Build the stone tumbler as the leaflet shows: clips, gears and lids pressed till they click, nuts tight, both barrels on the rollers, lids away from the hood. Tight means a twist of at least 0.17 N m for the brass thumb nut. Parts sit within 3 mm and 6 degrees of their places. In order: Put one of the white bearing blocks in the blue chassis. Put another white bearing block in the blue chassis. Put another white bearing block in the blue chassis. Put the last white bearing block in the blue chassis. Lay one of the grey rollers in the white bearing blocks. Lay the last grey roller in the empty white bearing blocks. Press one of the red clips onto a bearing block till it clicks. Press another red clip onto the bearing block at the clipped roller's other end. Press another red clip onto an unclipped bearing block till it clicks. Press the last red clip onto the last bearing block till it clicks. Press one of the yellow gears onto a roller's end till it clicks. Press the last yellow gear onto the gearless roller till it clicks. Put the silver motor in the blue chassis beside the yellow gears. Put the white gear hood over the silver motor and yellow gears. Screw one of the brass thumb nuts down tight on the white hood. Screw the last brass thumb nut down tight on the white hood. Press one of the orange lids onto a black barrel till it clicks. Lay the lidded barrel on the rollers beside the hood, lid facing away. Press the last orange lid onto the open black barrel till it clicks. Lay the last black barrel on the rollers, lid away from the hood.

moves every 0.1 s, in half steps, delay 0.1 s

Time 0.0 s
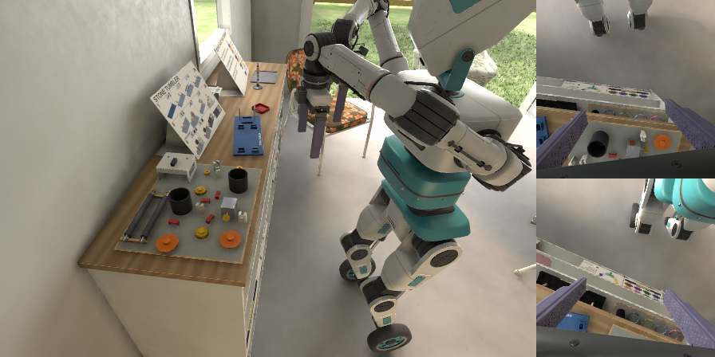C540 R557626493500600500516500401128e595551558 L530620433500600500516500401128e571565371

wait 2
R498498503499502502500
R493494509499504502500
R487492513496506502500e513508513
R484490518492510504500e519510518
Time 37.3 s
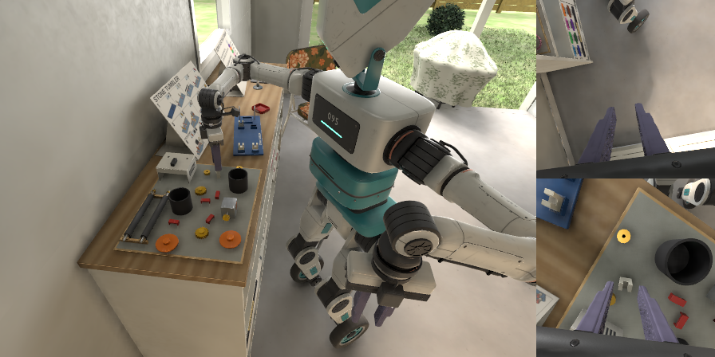C540 R454673473500600500529500404040e478606544 L549647318500600500599500484032e621601319

hold
R499510502500502500500
R499520502
R502530501500502500500
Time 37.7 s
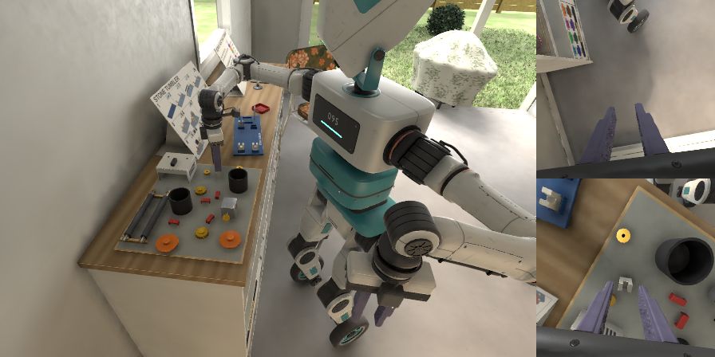C540 R454675473500600500529500404040e478607544 L549647318500600500599500484032e621601319

R500532500500502500500
R500528500
R500520500
R500512500
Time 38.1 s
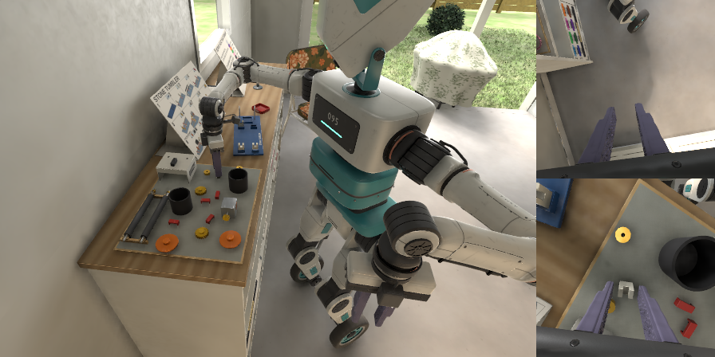C540 R454681473500600500528500404040e478608544 L549647318500600500599500484032e621601319

hold
hold
R500500500500500500460
hold
hold
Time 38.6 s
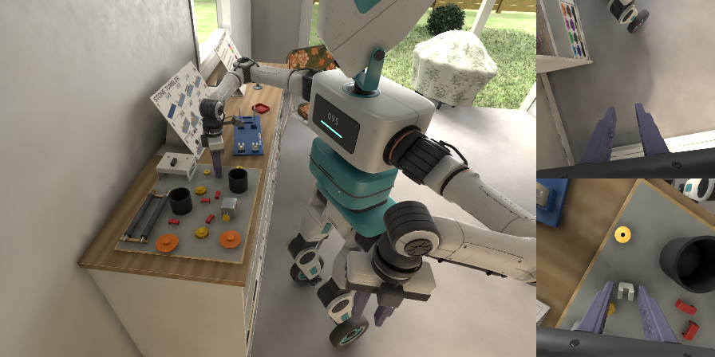C540 R454682473500600500528500404036e478609544 L549647318500600500599500484032e621601319

hold
hold
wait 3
R502484504500504500500
R505466514500510500500
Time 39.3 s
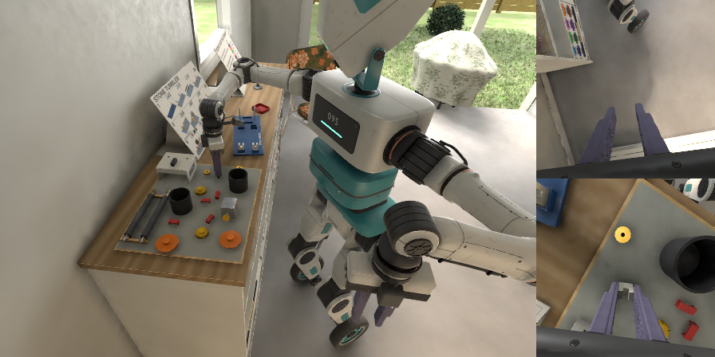C540 R454682473500600500527500404023e478608544 L549647318500600500599500484032e621601319

R509456527500518500500
R515454539500526500500
R519460553500532500500
R522468563501534498500
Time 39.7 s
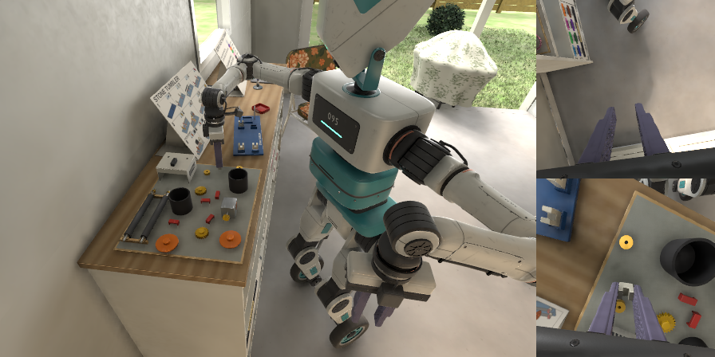C540 R457672480499600500512500401023e484606552 L549647318500600500599500484032e621601319

R524476567501536498500
R524482570501536498500
R523484571500538500500
R526488571500538500500
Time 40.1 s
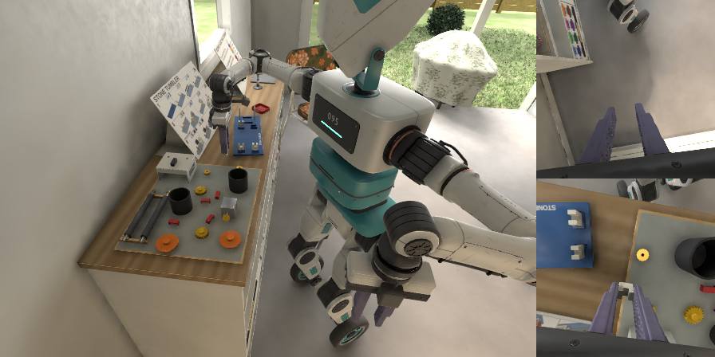C540 R462667495500600500484500401023e497604564 L549647318500600500599500484032e621601319

R526490571501536498500
R523492571501536498500
R523494571501536498500
R526496571500536500500e575506530
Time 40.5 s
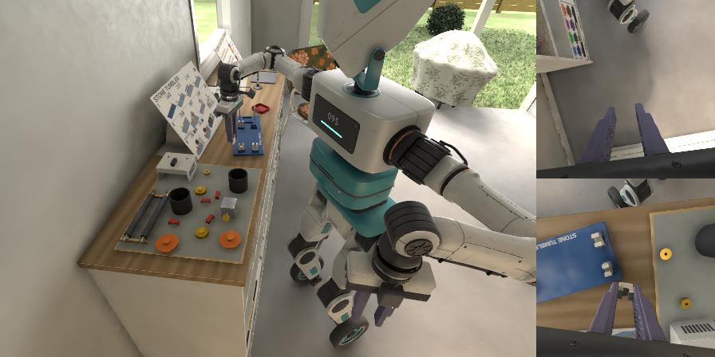C540 R467665511500600500457500410023e513604572 L549647318500600500599500484032e621601319

R528498572500536500500e576508526
R526498574501536498500e576506519
R525500572501538498500e573506511
R523502571500538500500
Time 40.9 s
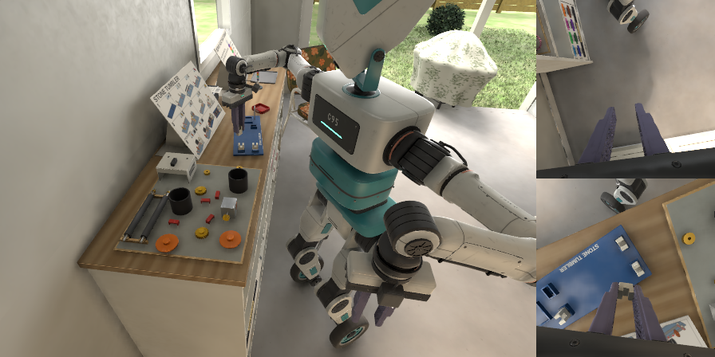C540 R473664527500600500434500425023e531606577 L549647318500600500599500484032e621602319

R525504572500536500500
R525506572501536498500
R523508571503536500500
R524510570502536501500e558506494
